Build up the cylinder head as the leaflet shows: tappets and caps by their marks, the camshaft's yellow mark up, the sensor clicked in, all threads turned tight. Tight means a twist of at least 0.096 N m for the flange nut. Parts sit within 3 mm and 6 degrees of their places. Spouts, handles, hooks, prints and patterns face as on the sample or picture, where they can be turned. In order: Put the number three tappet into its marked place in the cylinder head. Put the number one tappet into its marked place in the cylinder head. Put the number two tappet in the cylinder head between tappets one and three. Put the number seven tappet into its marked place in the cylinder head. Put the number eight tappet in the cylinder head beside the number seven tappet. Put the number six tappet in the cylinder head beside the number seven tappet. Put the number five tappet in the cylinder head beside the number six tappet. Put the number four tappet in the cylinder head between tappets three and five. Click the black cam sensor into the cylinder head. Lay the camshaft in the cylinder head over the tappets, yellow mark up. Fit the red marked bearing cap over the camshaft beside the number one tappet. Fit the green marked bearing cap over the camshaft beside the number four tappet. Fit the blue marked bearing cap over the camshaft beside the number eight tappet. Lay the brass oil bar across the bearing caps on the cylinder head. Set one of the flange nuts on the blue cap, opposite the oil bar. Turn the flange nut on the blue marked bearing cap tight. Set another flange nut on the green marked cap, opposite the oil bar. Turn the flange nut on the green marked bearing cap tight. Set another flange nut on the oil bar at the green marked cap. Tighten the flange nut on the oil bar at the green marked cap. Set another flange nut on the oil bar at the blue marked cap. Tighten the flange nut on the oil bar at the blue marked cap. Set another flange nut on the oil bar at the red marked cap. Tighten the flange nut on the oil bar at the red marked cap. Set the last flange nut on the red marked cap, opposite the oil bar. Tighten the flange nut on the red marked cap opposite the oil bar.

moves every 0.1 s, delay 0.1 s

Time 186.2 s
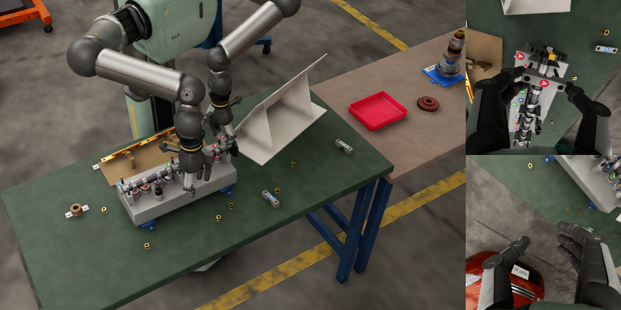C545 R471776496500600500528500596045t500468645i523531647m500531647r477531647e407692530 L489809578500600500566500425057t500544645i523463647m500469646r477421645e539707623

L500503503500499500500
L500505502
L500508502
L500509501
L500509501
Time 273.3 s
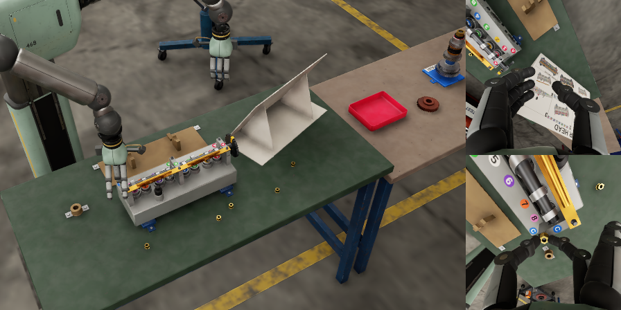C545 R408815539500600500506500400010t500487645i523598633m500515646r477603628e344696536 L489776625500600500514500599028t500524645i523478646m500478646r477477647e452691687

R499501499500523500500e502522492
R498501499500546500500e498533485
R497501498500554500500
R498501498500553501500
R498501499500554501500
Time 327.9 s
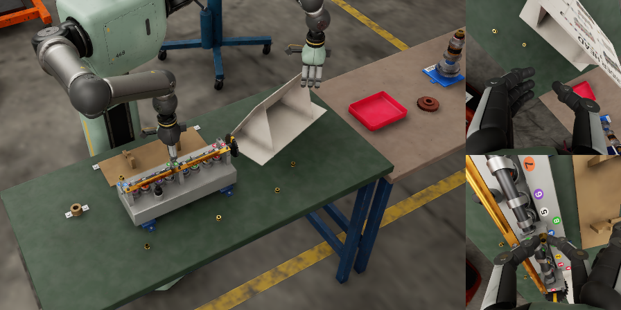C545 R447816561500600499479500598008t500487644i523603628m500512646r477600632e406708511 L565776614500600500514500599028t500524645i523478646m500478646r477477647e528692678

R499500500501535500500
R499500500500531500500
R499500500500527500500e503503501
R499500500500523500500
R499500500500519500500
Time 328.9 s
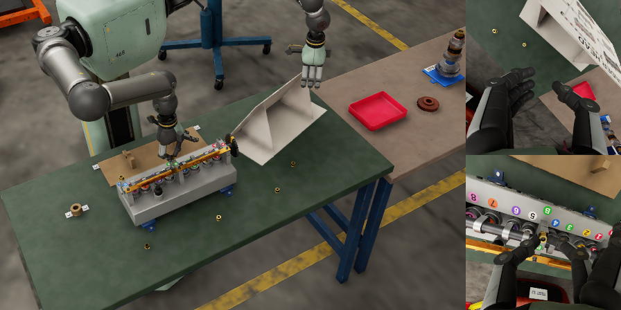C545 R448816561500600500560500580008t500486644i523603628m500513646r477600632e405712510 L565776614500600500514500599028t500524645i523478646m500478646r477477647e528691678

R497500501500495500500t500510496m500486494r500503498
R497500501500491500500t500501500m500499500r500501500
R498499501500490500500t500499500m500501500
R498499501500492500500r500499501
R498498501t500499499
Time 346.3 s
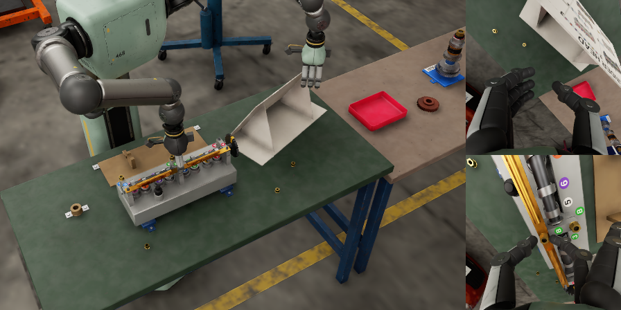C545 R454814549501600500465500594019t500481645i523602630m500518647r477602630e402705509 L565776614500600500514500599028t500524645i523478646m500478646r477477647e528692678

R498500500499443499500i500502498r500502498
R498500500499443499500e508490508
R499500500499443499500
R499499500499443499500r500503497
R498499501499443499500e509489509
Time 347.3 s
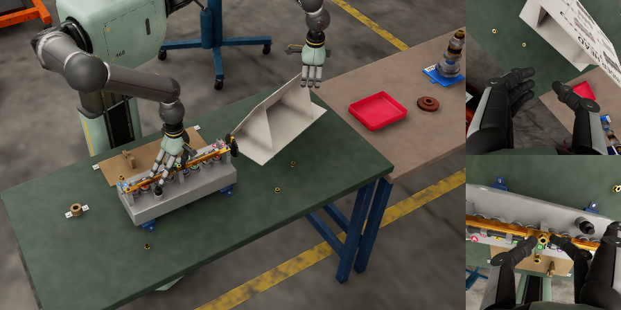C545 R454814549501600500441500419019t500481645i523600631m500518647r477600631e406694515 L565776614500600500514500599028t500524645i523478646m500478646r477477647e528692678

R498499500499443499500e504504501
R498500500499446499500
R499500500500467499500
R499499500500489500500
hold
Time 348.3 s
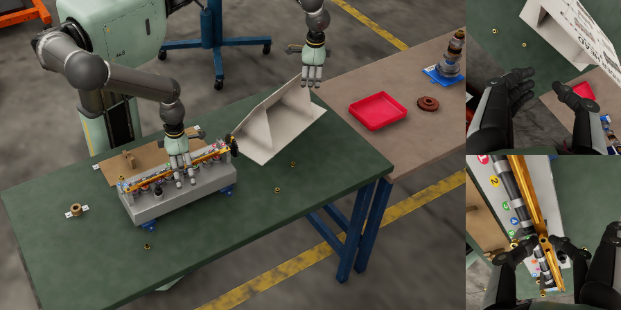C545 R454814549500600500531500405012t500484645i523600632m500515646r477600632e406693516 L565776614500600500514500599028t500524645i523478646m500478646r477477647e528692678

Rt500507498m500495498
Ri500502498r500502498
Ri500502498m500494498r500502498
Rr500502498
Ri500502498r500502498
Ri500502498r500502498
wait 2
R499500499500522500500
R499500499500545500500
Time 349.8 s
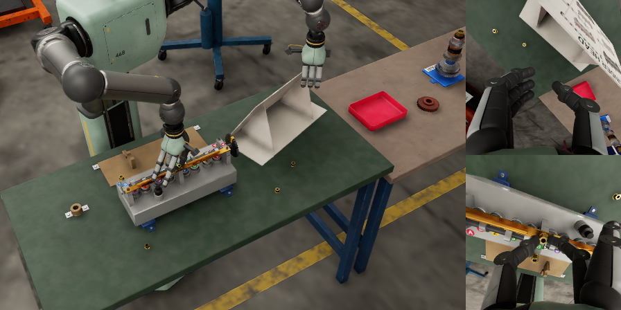C545 R454814549500600500432501426010t500486645i523597634m500513645r477596635e404699512 L565776614500600500514500599028t500524645i523478646m500478646r477477647e528692678

R498499499501554501500
R498499499501554500500e500511497
R498500499500554500500
R498500500501554501500
R498500500501554501500e502510499
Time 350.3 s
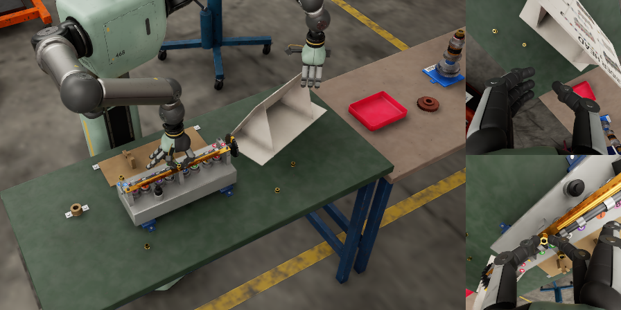C545 R454814549501600500402501520010t500486645i523597634m500514646r477596635e402705510 L565776614500600500514500599028t500524645i523478646m500478646r477477647e528691678

R498500500501554501500
R498499500501554501500
R498499500501555501500
R498499500500555501500e504509500
R498499500500554501500
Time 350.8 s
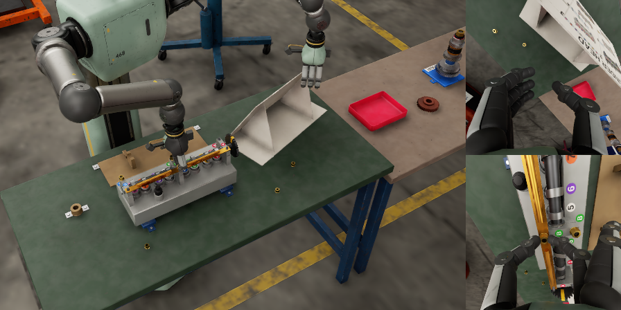C545 R454814549500600500466500594010t500487645i523597634m500514646r477596635e400711507 L565776614500600500514500599028t500524645i523478646m500478646r477477647e528692678

R499500500501554500500
R499500500501554500500e501509499
R499499500501554501500e504503501
R499499500501554501500e505495503
R499499500500555500500
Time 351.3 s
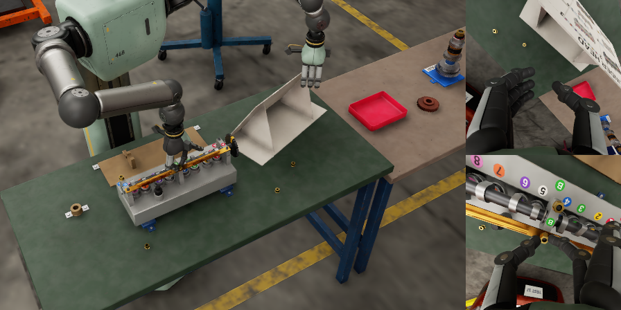C545 R454814549500600501563500578010t500487645i523597634m500515646r477596635e400715507 L565776614500600500514500599028t500524645i523478646m500478646r477477647e528691678

R499499500500555500500e503506501
R499500500501554500500e506500503
R499500500501554501500e506494503
R499499500501551501500
R499499500501532500500
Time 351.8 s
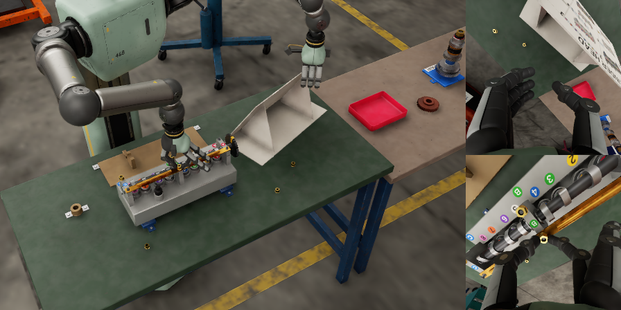C545 R454814549500600500599500487010t500486645i523597634m500514646r477596635e400713507 L565776614500600500514500599028t500524645i523478646m500478646r477477647e528691678

hold
hold
hold
Rt500505498i500502499m500496498r500502499
R499499500500497500500t500502499i500501500m500498499r500501500
R499499500500494500500t500499500m500501500
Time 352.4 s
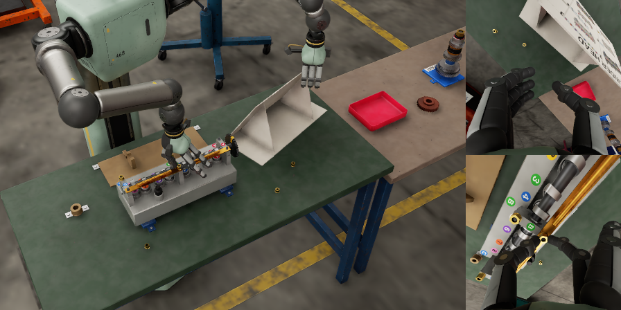C545 R454814549500600500595500468010t500486645i523597634m500514646r477596635e399715507 L565776614500600500514500599028t500524645i523478646m500478646r477477647e528692678

R499499499499488499500
R499500500499470499500t500499500m500501500e507495504
R498500500499452499500m500502500
R498500500499443499500t500498500m500503500e507490505
R498500500499442499500m500501500
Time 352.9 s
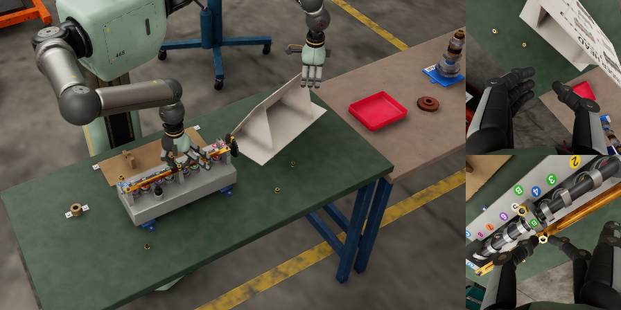C545 R454814549501600500599499513014t500483645i523597634m500515646r477596635e400712507 L565776614500600500514500599028t500524645i523478646m500478646r477477647e528691678

R498499501499441500500
R498499501499441500500t500498499i500503498r500503498e508490506
R499500500500441499500i500504496m500500501r500505496
R498500500499441499500i500505496m500501501r500505496e507490506
R498500500499442499500t500499500r500504496
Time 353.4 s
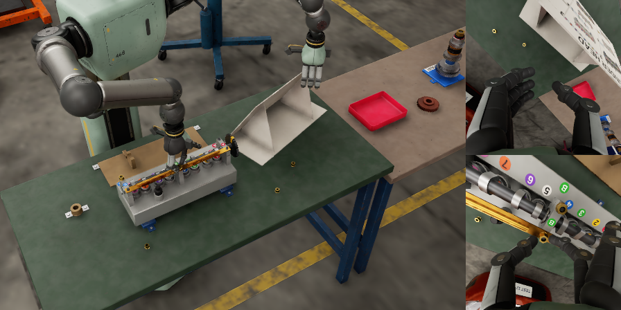C545 R454814549500600500533500594017t500481645i523598633m500516646r477598634e402707509 L565776614500600500514500599028t500524645i523478646m500478646r477477647e528692678

R498500500499441499500i500503498r500503497e508489507
R498500500499442499500
R498499501499442499500r500503498
R498500501500441499500i500501499e508490508
R498500500499441499500r500504497
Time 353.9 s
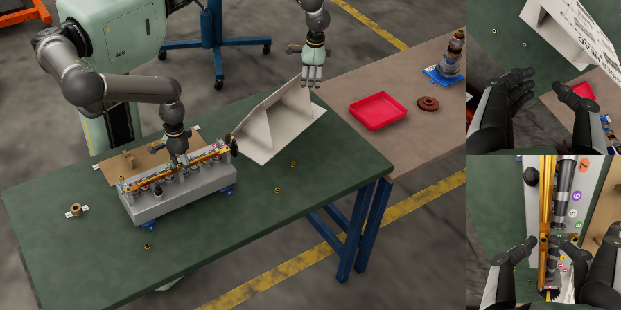C545 R454814549501600500431500572019t500481645i523601631m500517647r477599632e403701511 L565776614500600500514500599028t500524645i523478646m500478646r477477647e528692678

R499500500499442499500
R499499500499442499500e508488509
R498499500499442499500
R498500500499442499500e505499503
R498500500500442499500
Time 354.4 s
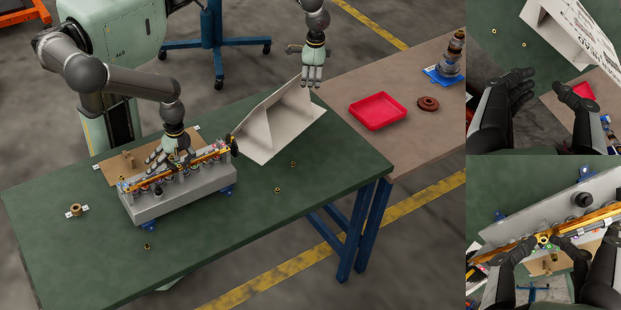C545 R454814549501600500404500470019t500481645i523601631m500517647r477601630e406694516 L565776614500600500514500599028t500524645i523478646m500478646r477477647e528692678

R498500500500441499500e504500503
R498500500499442499500e504504501
R498500500499442499500
R499499500499441499500
R499499500499446499500
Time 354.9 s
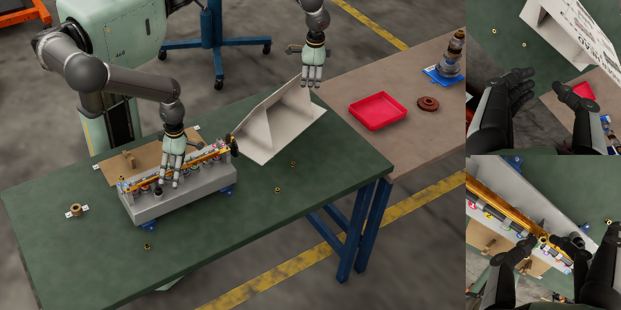C545 R454814549500600500483500401019t500481645i523601631m500517647r477601630e406693516 L565776614500600500514500599028t500524645i523478646m500478646r477477647e528692678

R498500501500466499500
hold
hold
R498500499500500500500
hold
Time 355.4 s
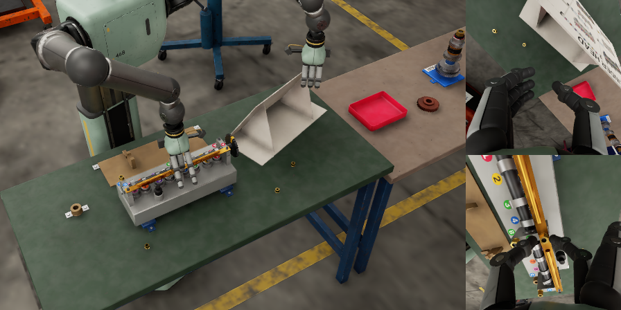C545 R454814549501600500535500406019t500481645i523601631m500517647r477601630e407691517 L565776614500600500514500599028t500524645i523478646m500478646r477477647e528692678

hold
Rt500503501m500498500
Rt500506499m500494498
Rt500507499
Rt500507498m500494498
Rt500507498m500494498
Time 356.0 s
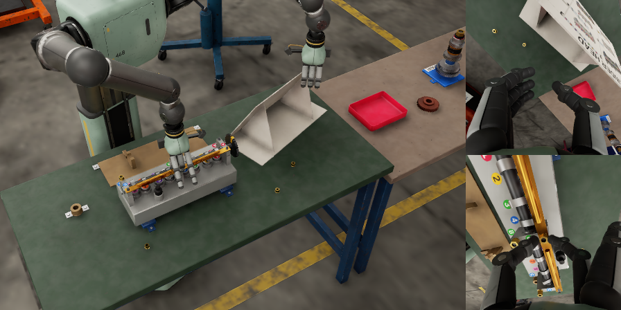C545 R454814549500600500535500406012t500484645i523601631m500514646r477601630e407691517 L565776614500600500514500599028t500524645i523478646m500478646r477477647e528692678

hold
Rt500506499
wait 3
R498500499500523500500
R499500499500546501500e501511495
R499500499501554501500
R498500499501555501500e500511495
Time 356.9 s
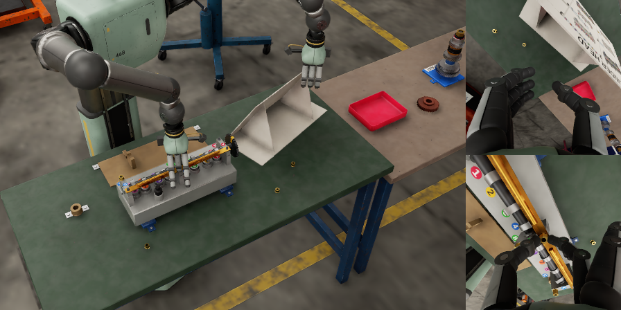C545 R454814549500600500503500400010t500486645i523601631m500514646r477601630e406693516 L565776614500600500514500599028t500524645i523478646m500478646r477477647e528692678

R498500499500556501500
R498500499500555501500
R498500499500555500500
R498500499501555500500e500511497
R498499499501555501500
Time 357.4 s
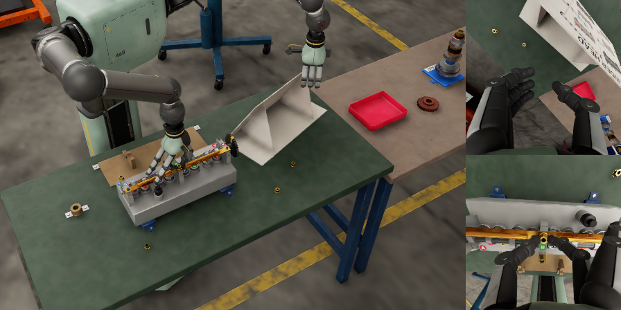C545 R454814549501600500415501447010t500486645i523601631m500514646r477601630e404699512 L565776614500600500514500599028t500524645i523478646m500478646r477477647e528691678

R498499499501555501500
R498500499501554501500
R498500500501554501500
R498500500500554501500e504510499
R498500500500555501500
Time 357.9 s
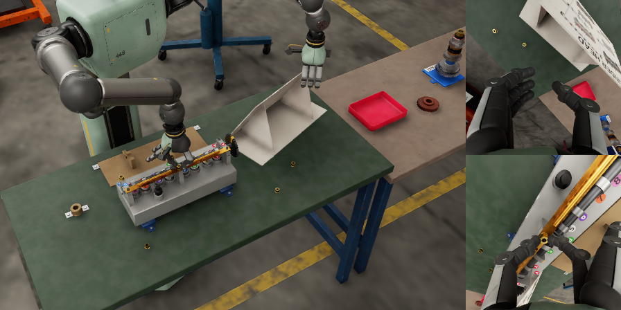C545 R454814549501600501411500546010t500487645i523601631m500514646r477601630e401705509 L565776614500600500514500599028t500524645i523478646m500478646r477477647e528692678

R498500500501555501500
R498500500501554501500e502509499
R498499500501555501500
R499499500501555500500
R499500500501555500500e501510499
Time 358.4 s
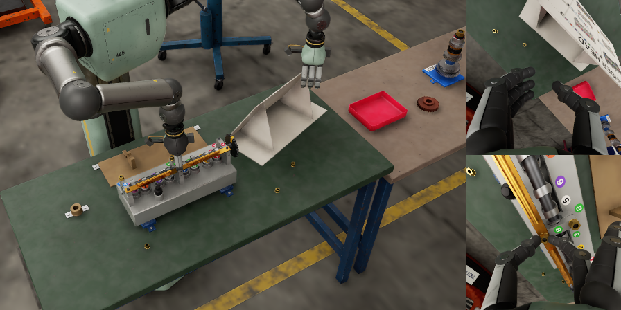C545 R454814549500600500494500600010t500487645i523601631m500515646r477601630e401710508 L565776614500600500514500599028t500524645i523478646m500478646r477477647e528691678

R499500500501554501500
R499499500501555501500
R499499500500555501500e505501502
R499500500500554501500e507493504
R500500500501555500500
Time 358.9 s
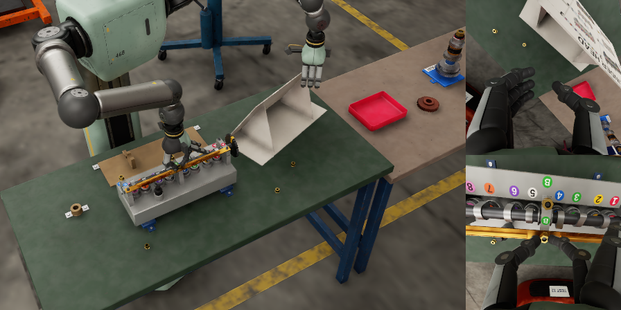C545 R454814549500600500583500556010t500487645i523601631m500515646r477601630e400714507 L565776614500600500514500599028t500524645i523478646m500478646r477477647e528692678

R499500500501555500500
R499500500501551500500e502508500
R499500499500532500500
R499500499500512500500
hold
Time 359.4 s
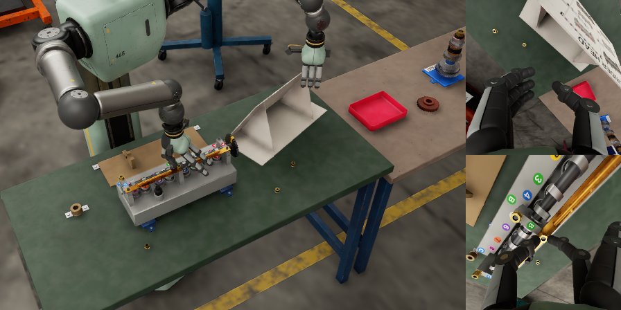C545 R454814549501600500596500471010t500486645i523601631m500514646r477601630e399716506 L565776614500600500514500599028t500524645i523478646m500478646r477477647e528692678

hold
R499500500500497500500t500504499m500496499
R499500500500492500500t500501500i500501500m500499500r500501500
R499500500500474499500t500499500m500501500
R499500500499456499500
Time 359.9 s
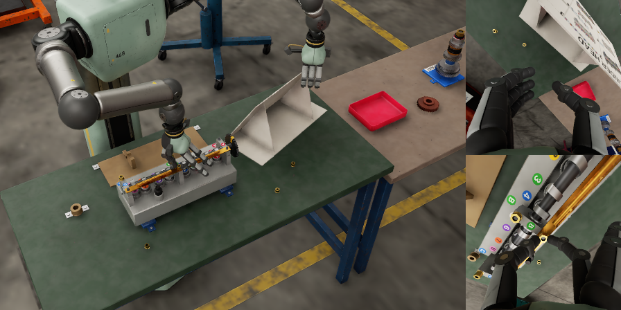C545 R454814549500600500597500474011t500486646i523601630m500514646r477601630e399716506 L565776614500600500514500599028t500524645i523478646m500478646r477477647e528692678

R499500500499447499500t500499500i500500501m500501500r500500501e507490504
R499500500499445499500i500498502m500502500r500498502
R499500501499445499500t500498499i500499502m500503500r500499502
R498500501499446499500i500499500m500503500r500499500e507492505
R498500500499446499500i500502499m500501500r500502499
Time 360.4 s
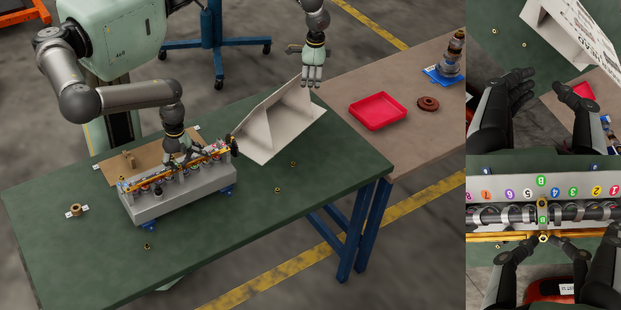C545 R454814549501600500578499563015t500483646i523600632m500516646r477600632e400711507 L565776614500600500514500599028t500524645i523478646m500478646r477477647e528692678

R498500500499446499500t500497500i500503498r500503498
R498500501499445500500t500498500e509492506
R498500500499446500500i500502499r500501499
R498500500500446499500e506488506
R498500500500446499500m500500501
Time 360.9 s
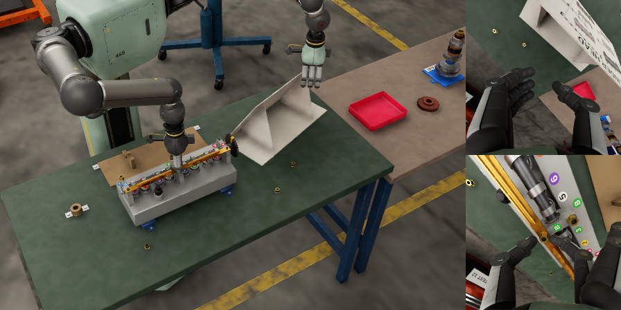C545 R454814549500600500486500599019t500480645i523602629m500517646r477602630e402706509 L565776614500600500514500599028t500524645i523478646m500478646r477477647e528692678

R498499500499445499500r500501499
R498499501499446499500
R498500501499446499500i500502498e508491507
R498500500499446499500
R498500500499446499500
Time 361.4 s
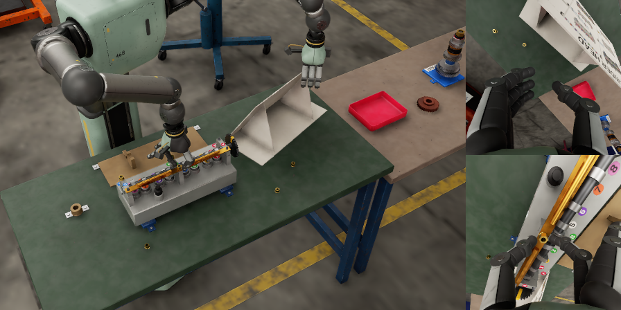C545 R454814549500600500408500539019t500480645i523601631m500517647r477602629e404700512 L565776614500600500514500599028t500524645i523478646m500478646r477477647e528692678

R498500500500446499500e508490508
R499500500500445499500
R499499500499446499500
R498499500499446499500e506498505
R498500500499445499500e503502501
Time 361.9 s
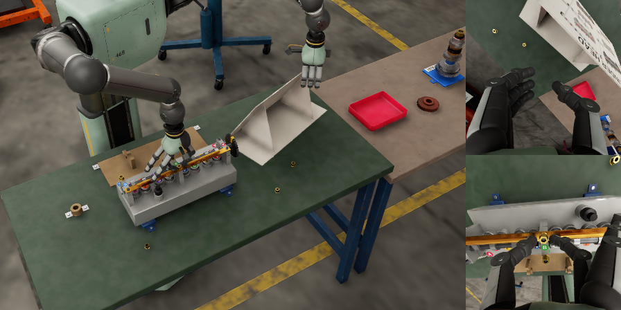C545 R454814549500600500419500442019t500480645i523601631m500517647r477602629e406694515 L565776614500600500514500599028t500524645i523478646m500478646r477477647e528691678

R498500500500445499500
R498500500500445499500e503503501
R499499500499446499500
R498500500499449499500
R498500501500468499500
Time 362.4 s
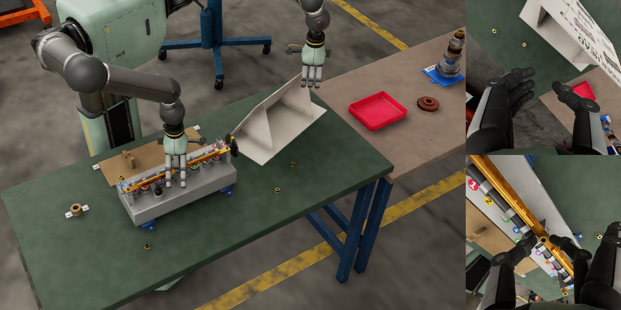C545 R454814549500600500508500400019t500480645i523601631m500517647r477602629e406694516 L565776614500600500514500599028t500524645i523478646m500478646r477477647e528692678

R498500500
R498500500500499500500
hold
R499500500t500503500i500502498m500497500
Rt500506500m500494500
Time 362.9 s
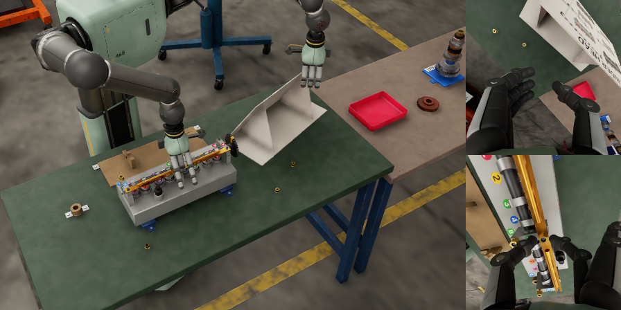C545 R454814549500600500536500407019t500480645i523601631m500517647r477602629e406692517 L565776614500600500514500599028t500524645i523478646m500478646r477477647e528692678

R499500499
Rt500506500m500494500
Rt500502499m500498499
Rt500511495i500501499m500484493r500497502
Rt500521490i500498502m500470483r500495504
Rt500527485i500495504m500462475r500494505
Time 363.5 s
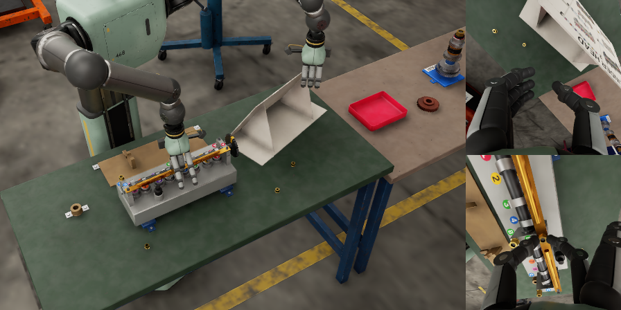C545 R454814549500600500536500407009t500485645i523600632m500512647r477601630e406692516 L565776614500600500514500599028t500524645i523478646m500478646r477477647e528692678

Ri500493505r500494505
Rt500527485i500505495r500505496
Ri500508493
hold
hold
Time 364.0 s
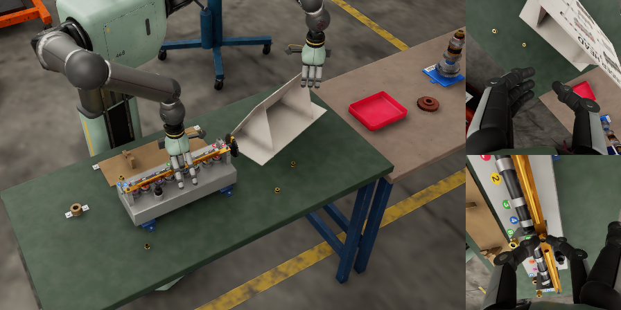C545 R454814549500600500536500407007t500486645i523601630m500511646r477602630e407692516 L565776614500600500514500599028t500524645i523478646m500478646r477477647e528692678

hold
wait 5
R498499500500510500500
R498499500500520500500
R498500499500529500500
R498500499501534500500
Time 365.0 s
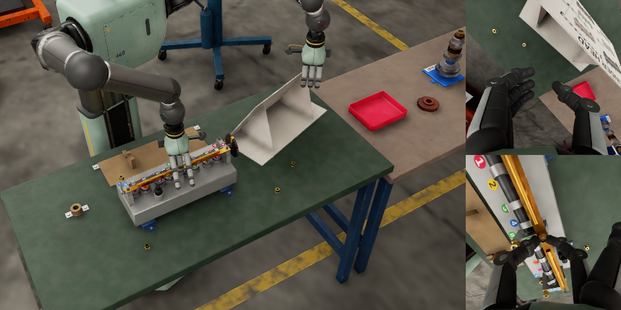C545 R454814549500600500522500402007t500486645i523603629m500511646r477603629e406693516 L565776614500600500514500599028t500524645i523478646m500478646r477477647e528692678

R498499499501539501500
R498500499500543501500
R498500500500545501500
R498500500501545500500e501509497
R498500500501545500500
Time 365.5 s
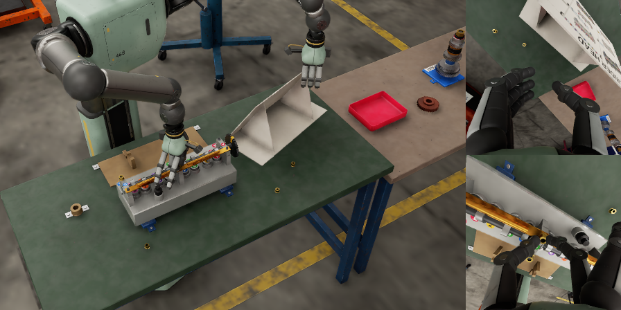C545 R454815549500600500449500414007t500486645i523603629m500511646r477603629e404699513 L565776614500600500514500599028t500524645i523478646m500478646r477477647e528692678

R498500500500545500500
R498500500500545501500
R498500500501545501500
R498500500501545500500e500507498
R498499500501545500500
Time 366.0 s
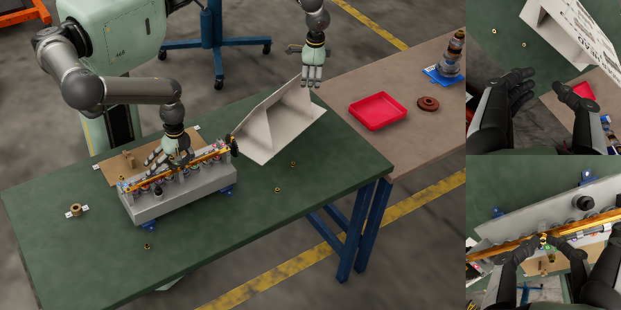C545 R454815549500600500402500482007t500486645i523603629m500511646r477603629e403704510 L565776614500600500514500599028t500524645i523478646m500478646r477477647e528691678

R498499500501545501500
R499500500501544501500
R499500500500544500500
R499499500500545500500e503507500
R499499500501546501500
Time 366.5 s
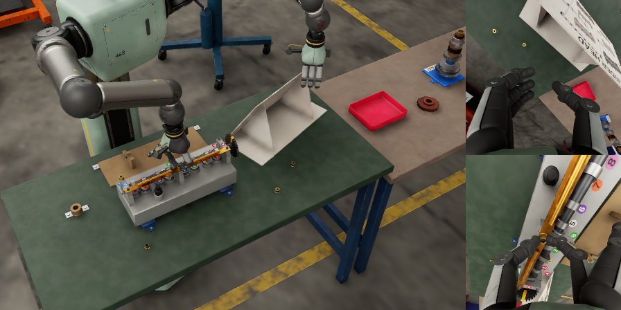C545 R454815549500600500421500561007t500486644i523603629m500511646r477603629e401708508 L565776614500600500514500599028t500524645i523478646m500478646r477477647e528692678

R499500500501545501500
R499500500500545500500
R499499500500545500500e503507500
R500499500501545500500
R500500499501545501500
